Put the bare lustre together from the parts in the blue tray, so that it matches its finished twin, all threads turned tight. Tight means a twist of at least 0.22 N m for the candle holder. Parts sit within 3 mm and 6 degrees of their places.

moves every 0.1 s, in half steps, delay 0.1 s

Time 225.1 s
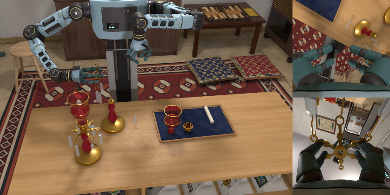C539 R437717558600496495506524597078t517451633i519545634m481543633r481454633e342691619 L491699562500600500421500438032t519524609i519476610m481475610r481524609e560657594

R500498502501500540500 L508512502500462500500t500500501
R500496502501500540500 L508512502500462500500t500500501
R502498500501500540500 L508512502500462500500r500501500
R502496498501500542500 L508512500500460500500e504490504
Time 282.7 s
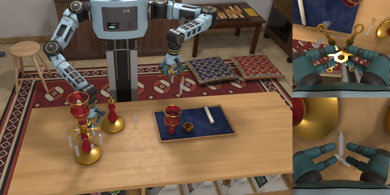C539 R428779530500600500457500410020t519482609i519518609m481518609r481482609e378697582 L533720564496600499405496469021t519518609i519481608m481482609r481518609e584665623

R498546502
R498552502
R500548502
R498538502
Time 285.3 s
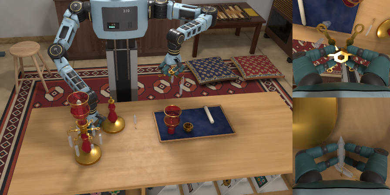C539 R428788530500600500456500410012t519486608i519514607m481514608r481486607e383701582 L533720564496600499405496469021t519518609i519481608m481482609r481518609e584665623

R498484502
R498480502
R498480502
R500478502
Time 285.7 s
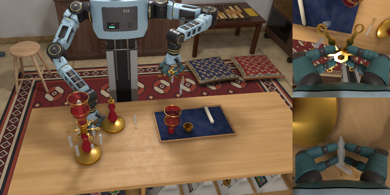C539 R428786530500600500456500410012t519486608i519514607m481514608r481486608e381700582 L533720564496600499405496469021t519518609i519481608m481482609r481518609e584665623

R498476500
R500474500
R498478502
hold
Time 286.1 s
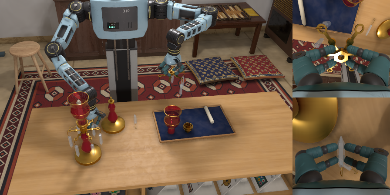C539 R428782530500600500456500410012t519486608i519514607m481514608r481486608e379698582 L533720564496600499405496469021t519518609i519481608m481482609r481518609e584665623

hold
hold
hold
R492492506500506500500 L500500502500498500500
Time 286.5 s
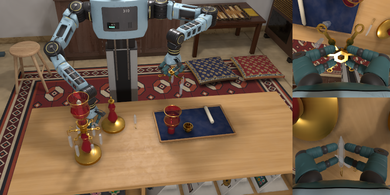C539 R428780530500600500456500410012t519486608i519514607m481514608r481486608e379697582 L533720564496600499405496469021t519518609i519481608m481482609r481518609e584665623

R484482511500510500500i500497499m500496497r500504497 L500500502500494500500
R471468517500518500500 L498500502500488500500
R465458525500526500500 L498500502500484500500
R461450529500536500500 L498500502500482500500
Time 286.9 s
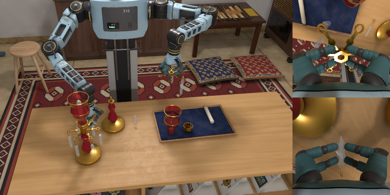C539 R425777532500600500451499413012t519486608i519514608m481514608r481486608e376696583 L533720564496600499406496465021t519518609i519481608m481482609r481518609e584665623

R463444535502542500500 L498500502498478500500
R471444539502546500500 L498500502498476498500
R481444541502548500500 L498500502500476498500
R494450544502550500500 L500500502500480500500
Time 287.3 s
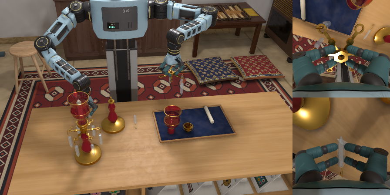C539 R420768537500600499432499426012t519486608i519514608m481514608r481486608e366692586 L533720564496600498411496454021t519518609i519481608m481482609r481518609e584665623

R504452544502550500500 L500500502500482500500
R516456545504550500500 L500500502500486500500
R524460545506550502500 L500500502500490500500
R530464545512548504500
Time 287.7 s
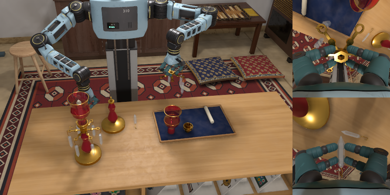C539 R420760544500600500415500447012t519486608i519514608m481514608r481486608e361690589 L533720564496600498416496446021t519518609i519481608m481482609r481518609e584665623

R537466543516546507500
R541468541520546507500
R543470542524544507500
R545470540524544507500
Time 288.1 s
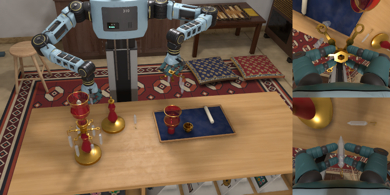C539 R426754550497600509404500471012t519486608i519514608m481514608r481486608e363690587 L533720563496600498417496445021t519518609i519481608m481482609r481518609e584665623

R547472538526542505500
R549474536526542503500
R549476534528542501500
R549476532528542499500
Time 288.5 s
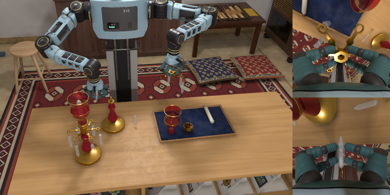C539 R434750556498597523400500494012t519486608i519514608m481514608r481486608e369691584 L533720563496600498417496445021t519518609i519481608m481482609r481518609e584665623

R549478530528542497500
R549478528528542495500
R549480528530540495500
R549480526530540493500
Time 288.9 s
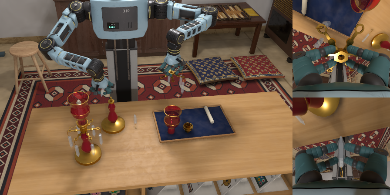C539 R442746561507593537402500518012t519486608i519514608m481514608r481486608e373693582 L533720563496600498417496445021t519518609i519481608m481482609r481518609e584665623

R549480524530540491500
R549482522528540489500
R549482520528540487500
R547484518529540485500
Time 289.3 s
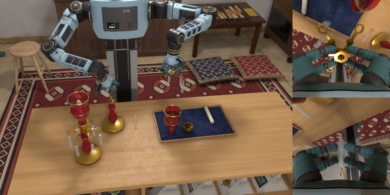C539 R451742565520585549408499539012t519486608i519514608m481514608r481486608e376695582 L533720563496600498417495445021t519518609i519481608m481482609r481518609e584665623

R545484516527538483500
R545486516527538481500
R548484514527538481500
R548486514525538479500
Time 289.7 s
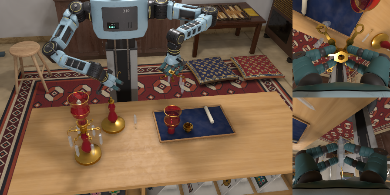C539 R459739568538575554418500557012t519486608i519514608m481514608r481486608e377699584 L533720563496600498417495445021t519518609i519481608m481482609r481518609e584665623

R548486512525538477500
R548488512523538477500
R548488512523540475500
R548490510521540473500
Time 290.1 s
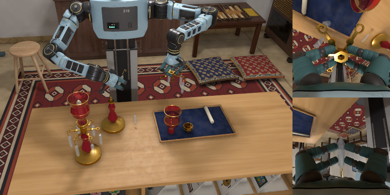C539 R467736569557562554432500573012t519486608i519514608m481514608r481486608e376703587 L533720563496600498417495445021t519518609i519481608m481482609r481518609e584665623

R548490510519538473500
R550490508517538471500
R552492508517538471500
R554492508515538469500
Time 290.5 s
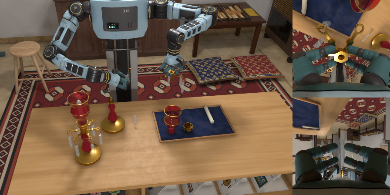C539 R476734570576547546448500586012t519486608i519514608m481514608r481486608e374708592 L533720563496600498417495445021t519518609i519481608m481482609r481518609e584665623

R556494508513538468500
R558494508511538468500
R562494508511538466500
R566496508509538466500
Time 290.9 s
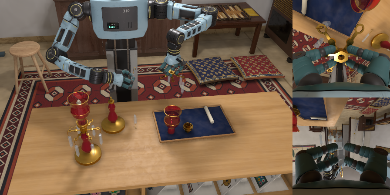C539 R485733571590530532467500594012t519486608i519514608m481514608r481486608e374714598 L533720563496600498417495445021t519518609i519481608m481482609r481518609e584665623

R572498508507538466500
R578500509505536470500
R584500509503534474500
R588500509501524482500
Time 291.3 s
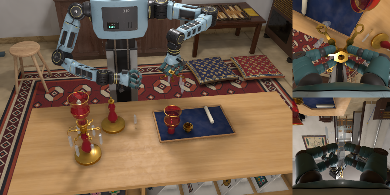C539 R497731571598512514486500599012t519486608i519514608m481514608r481486608e379721606 L533720563496600498417495445021t519518609i519481608m481482609r481518609e584665623

R586502507
R574502507
R558502506
R536502503
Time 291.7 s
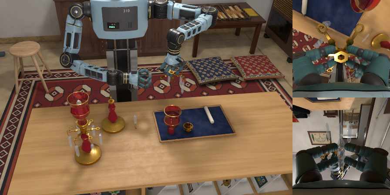C539 R511731572600506506494500600012t519486608i519514608m481514608r481486608e389726608 L533720563496600498417495445021t519518609i519481608m481482609r481518609e584665623

hold
hold
hold
hold
hold
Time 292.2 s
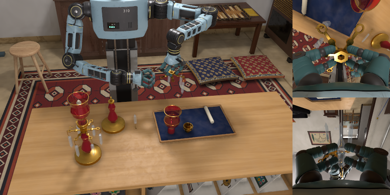C539 R514731572600506506494500600012t519486608i519514608m481514608r481486608e393726607 L533720563496600498417495445021t519518609i519481608m481482609r481518609e584665623

hold
R496500500
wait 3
R498502502
hold
hold
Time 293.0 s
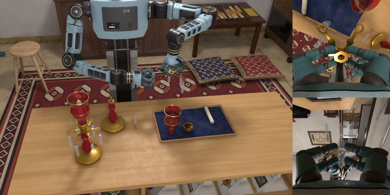C539 R514731572600507506494500600012t519486608i519514608m481514608r481486608e393726607 L533720563496600498417495445021t519518609i519481608m481482609r481518609e584665623

R510504502
R520506503500502500500
R532508503498504500500
R534510503
R530508505
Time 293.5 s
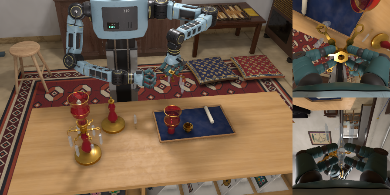C539 R517732572600506505495500600012t519486608i519514608m481514608r481486608e395726607 L533720563496600498417495445021t519518609i519481608m481482609r481518609e584665623

R522508503498502502500
R512506502
R506508502
R500512502 Lm500513490
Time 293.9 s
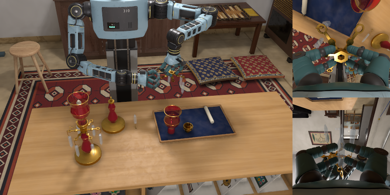C539 R521733572600507504496501600012t519486608i519514608m481514608r481486608e399726606 L533720563496600498417495445021t519518609i519481608m481482609r481518609e584665623

R500516502
R498516502
R498516502
R498514502
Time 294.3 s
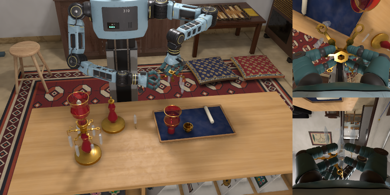C539 R522735572600507504496501600012t519486608i519514608m481514608r481486608e400727607 L533720563496600498417495445021t519518609i519481608m481482609r481518609e584665623

R498512500
hold
hold
hold
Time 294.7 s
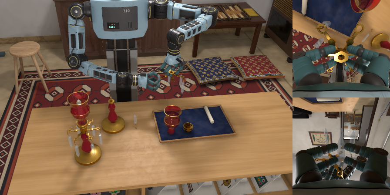C539 R522736572600507504496501600012t519486608i519514608m481514608r481486608e400727608 L533720563496600498417495445021t519518609i519481608m481482609r481518609e584665623

hold
R498502502500494500500
R496502500500488500500
hold
R498502500
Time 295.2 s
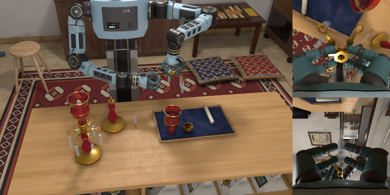C539 R522737572600507506494501600012t519486608i519514608m481514608r481486608e401727607 L533720564496600498417495445021t519518609i519481608m481482609r481518609e584665623

hold
R498502502
hold
hold
R498502500500498500500
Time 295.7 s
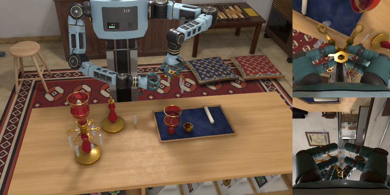C539 R521737572599507509491501600012t519486608i519514608m481514608r481486608e401726607 L533720564496600498417495445021t519518609i519481608m481482609r481518609e584665623

R500502500
R500502500500496500500
Ri500498499m500497498r500503498
Rt500501500i500499500m500499500r500501500
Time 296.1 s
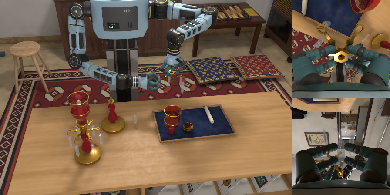C539 R522737572599507510489501599012t519486608i519514608m481514608r481486607e402726606 L533720563496600498417496445021t519519609i519481608m481482609r481518609e584665623

Rt500499500i500501500m500501500r500499500
Rt500497500i500503500m500503500r500497500
Rt500495500i500505500m500505500r500495500
hold
Rt500497500i500504500
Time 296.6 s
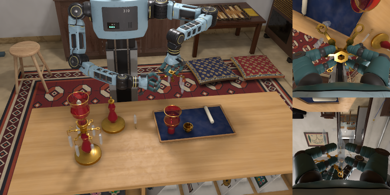C539 R522737572599507511489501599017t519483608i519516608m481516608r481483608e402726606 L533720563496600498417496445021t519519609i519481608m481482609r481518609e584665623

Rm500502500
Rt500499501m500502501r500499501
R492500502r500499501
R484500499
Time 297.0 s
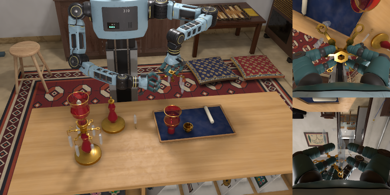C539 R522737572599507511489501599024t519480608i519520609m481520608r481480608e402726606 L533720563496600498417495445021t519519609i519481608m481482609r481518609e584665623

R476500499
R468498499
R460500499
R450498498
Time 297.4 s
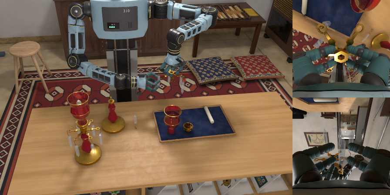C539 R519737572599508511489501599025t519480609i519520609m481521609r481480609e400726606 L533720563496600498417495445021t519519609i519481608m481482609r481518609e584665623

R438496506500500498500
R425492513500498498500
R407488519500484502500
R395486522498466506500
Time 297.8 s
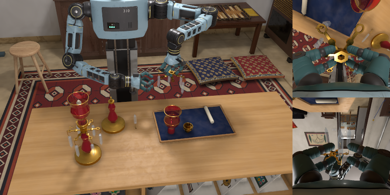C539 R510736572599508511489501599025t519480609i519520609m481521609r481480609e392726608 L533720563496600498417495445021t519519609i519481608m481482609r481518609e584665623

R387486520495450516500 L498500502500504498500
R389486518491440526500 L498500502500508498500
R393488514487436534500t500502499i500497499m500497499r500503499 L498500502500514498500
R400490511483436537500t500502500i500498500m500497500r500502500 L498500502500520500500
